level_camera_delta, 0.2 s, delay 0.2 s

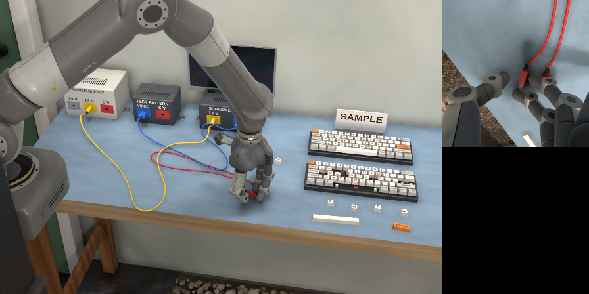R 70 977 1155, 1 100 1, 58 -1 81, 30, tips 0 -21 176, 30 121 160, 0 32 180, -30 6 175. Camera 1822, 0 58 81, 100 0 0

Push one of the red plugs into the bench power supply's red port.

R503481501499503501487t500508498i500500500m500495498r500501500
